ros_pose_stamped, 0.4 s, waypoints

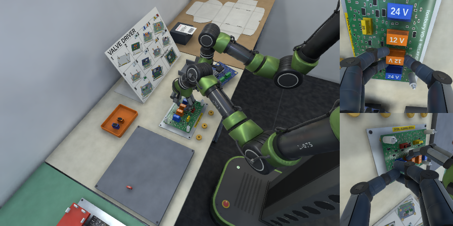R 499 -107 71, 0 64 -77, 0 77 64, 0, tips 0 -2 141, 12 3 146, -12 3 146. L 527 -11 29, -2 1 -100, 100 -1 -2, 21, tips 0 18 144, 12 -20 146, -12 -20 146. Base. Camera 283 507 766, 30 -50 -81, -88 -46 -5
right_pose: {position: {x: 0.4987, y: -0.1069, z: 0.0710}, orientation: {x: 0.002, y: 0.939, z: 0.343, w: 0.001}}
right_gripper: {position: 0.0000}
right_thumb: {thumb_x: 0.0000, thumb_y: -0.0024, thumb_z: 0.1407}
right_index: {index_x: 0.0115, index_y: 0.0035, index_z: 0.1464}
right_middle: {middle_x: -0.0115, middle_y: 0.0032, middle_z: 0.1460}
left_pose: {position: {x: 0.5269, y: -0.0114, z: 0.0291}, orientation: {x: -0.709, y: -0.705, z: 0.005, w: 0.011}}
left_gripper: {position: 0.0212}
left_thumb: {thumb_x: 0.0000, thumb_y: 0.0184, thumb_z: 0.1438}
left_index: {index_x: 0.0115, index_y: -0.0197, index_z: 0.1463}
left_middle: {middle_x: -0.0115, middle_y: -0.0201, middle_z: 0.1462}
base: {forward: 0.0000, left: 0.0000, turn_left: 0.000}

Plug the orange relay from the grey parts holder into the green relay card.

right_pose: {position: {x: 0.4987, y: -0.1067, z: 0.0709}, orientation: {x: 0.002, y: 0.939, z: 0.343, w: 0.001}}
right_thumb: {thumb_x: 0.0000, thumb_y: -0.0065, thumb_z: 0.1427}
right_index: {index_x: 0.0115, index_y: 0.0051, index_z: 0.1469}
right_middle: {middle_x: -0.0115, middle_y: 0.0051, middle_z: 0.1467}
left_pose: {position: {x: 0.5270, y: -0.0113, z: 0.0243}, orientation: {x: -0.709, y: -0.705, z: 0.005, w: 0.012}}
left_gripper: {position: 0.0062}
left_thumb: {thumb_x: 0.0000, thumb_y: 0.0007, thumb_z: 0.1368}
left_index: {index_x: 0.0115, index_y: -0.0045, index_z: 0.1411}
left_middle: {middle_x: -0.0115, middle_y: -0.0045, middle_z: 0.1412}
base: {forward: -0.0001, left: 0.0002, turn_left: 0.000}
